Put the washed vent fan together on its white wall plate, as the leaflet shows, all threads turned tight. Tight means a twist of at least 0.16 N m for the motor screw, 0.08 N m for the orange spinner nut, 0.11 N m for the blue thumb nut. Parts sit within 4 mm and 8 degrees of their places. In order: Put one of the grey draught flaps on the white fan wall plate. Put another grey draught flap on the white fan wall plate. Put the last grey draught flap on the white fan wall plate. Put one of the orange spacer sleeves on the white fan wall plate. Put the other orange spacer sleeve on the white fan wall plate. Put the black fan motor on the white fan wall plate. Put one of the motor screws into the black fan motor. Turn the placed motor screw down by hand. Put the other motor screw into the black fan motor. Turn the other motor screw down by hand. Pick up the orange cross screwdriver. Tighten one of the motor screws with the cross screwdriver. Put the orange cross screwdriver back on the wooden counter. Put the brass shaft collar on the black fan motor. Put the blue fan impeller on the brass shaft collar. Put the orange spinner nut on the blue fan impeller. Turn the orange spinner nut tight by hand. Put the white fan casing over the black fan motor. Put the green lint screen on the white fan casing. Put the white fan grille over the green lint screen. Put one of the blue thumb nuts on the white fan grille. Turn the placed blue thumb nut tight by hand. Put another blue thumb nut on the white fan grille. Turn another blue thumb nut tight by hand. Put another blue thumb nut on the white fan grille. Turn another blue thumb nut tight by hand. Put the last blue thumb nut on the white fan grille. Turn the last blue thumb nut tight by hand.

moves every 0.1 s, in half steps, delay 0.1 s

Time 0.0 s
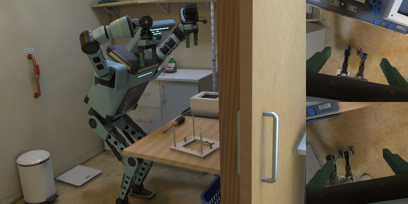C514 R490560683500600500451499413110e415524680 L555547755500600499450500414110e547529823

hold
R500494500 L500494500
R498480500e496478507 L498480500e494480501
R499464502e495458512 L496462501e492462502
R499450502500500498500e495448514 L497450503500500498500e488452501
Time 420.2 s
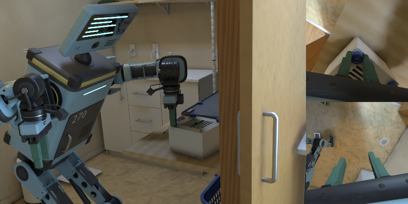C514 R415592463500600500500500400051e343564464 L513604563500600500532500595024e518559640

L500502500500616502500
L500502500500614502500
L500502498500616502500
L500502498500616502500
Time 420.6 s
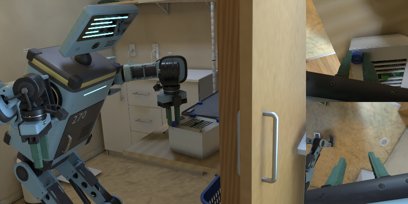C514 R415592463500600500500500400051e343564464 L513604563500600500596500528024e518560640

L500502498500616502500
L500502498500616502500
L500502498500616502500e500500500
L498502499500616502500
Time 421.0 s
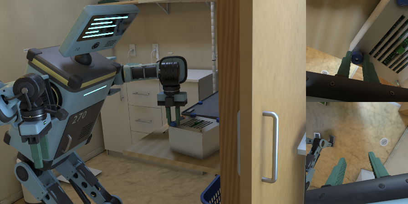C514 R415592463500600500500500400051e343564464 L513604563501600500589499455024e518561639

L498502499500616502500
L498502499501616504500
L498502499501618504500
L498502499500616502500
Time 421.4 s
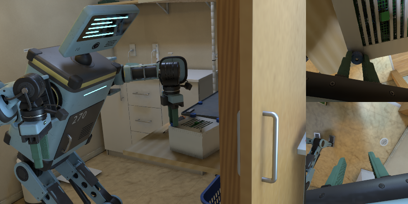C514 R415592463500600500500500400051e343564464 L513604563501600500524499403024e518561640

L498502499500616502500
L498502500502616501500
L498502500502616501500e500498498
L498502500502616501500
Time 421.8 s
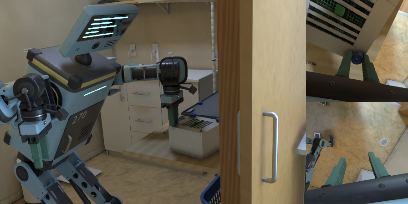C514 R415592463500600500500500400051e343564464 L513604563500600499435500424024e518562639

L498500500502618501500
L498500500502608501500
L498500500500568500500
L498500500500524500500
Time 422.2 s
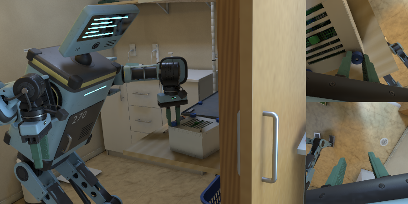C514 R415592463500600500500500400051e343564464 L513604563500600500401500486024e518563639

hold
hold
L498500500500500500510
L499500502500500500508
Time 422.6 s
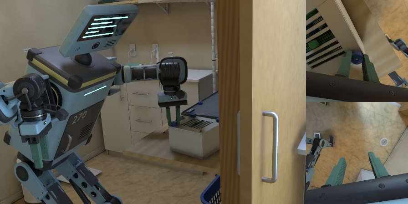C514 R415592463500600500500500400051e343564464 L513604563500600500401500489026e518563639

hold
L502500500
L501500498500490500500
L500500500500452500500
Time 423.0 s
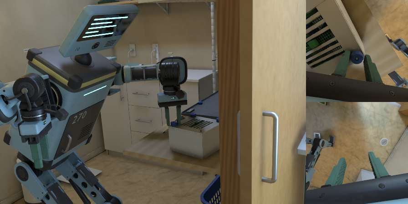C514 R415592463500600500500500400051e343564464 L513604563500600500401500486032e518563639

L500500500500410500500
L500500500500388500500
L500500500500384500500e500490498
L500500500500384500500
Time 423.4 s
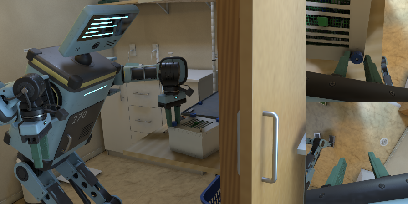C514 R415592463500600500500500400051e343564464 L513604563500600500436500423032e518562639

L500498500500384500500
L500500500500384500500
L500500500500384498500
L500500500501384498500
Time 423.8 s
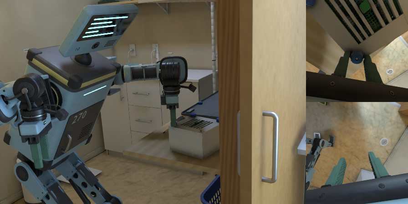C514 R415592463500600500500500400051e343564464 L513604563500600500517500402032e518562639

L500500500500386500500
L500500500500382500500
L500500502500384498500e500492500
L500500500500384498500
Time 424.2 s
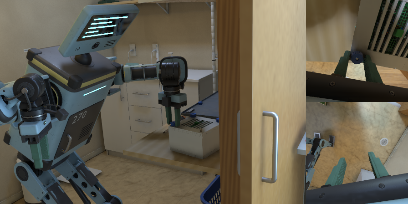C514 R415592463500600500500500400051e343564464 L513604563500600500586500449032e518561639

L500500500500386500500
L500500500500384500500
L500500500500384500500
L500500500500384498500e500492500
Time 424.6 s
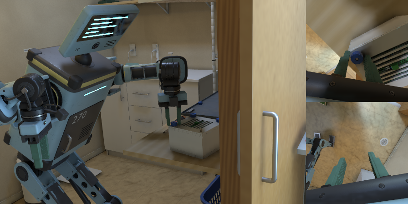C514 R415592463500600500500500400051e343564464 L513604563500600500598500520032e518560639

L500500500500384498500
L500500500500386500500
L500500500500384500500
L500500500500384500500e499486502
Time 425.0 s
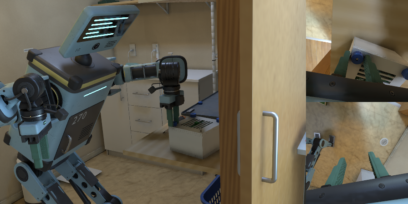C514 R415592463500600500500500400051e343565464 L513604563500600500539500592032e518559640

L500500500500392498468
L500500500500430500500
hold
L500500500500496500500
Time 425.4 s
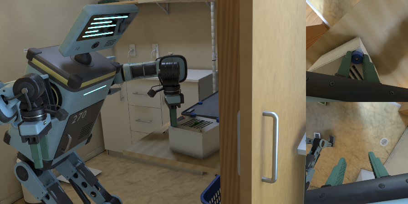C514 R415592463500600500500500400051e343564464 L513604563500600500488500599024e518557640

L500500500502508500500
L500500500502550500500
L500502500500594500500
L500502500500616502500
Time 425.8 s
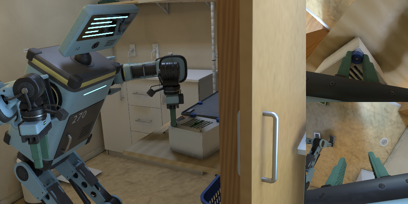C514 R415592463500600500500500400051e343564464 L513604563501600500523500597024e518558640

L500502500500620502500
L500502500500620502500
L500502500500618500500
L500502500500618502500
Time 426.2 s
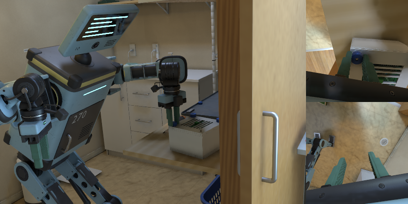C514 R415592463500600500500500400051e343564464 L513604563500600500585500553024e518559640

L500502498500620502500
L500502498500620502500
L500502498500618502500
L500502498500620502500e500498500
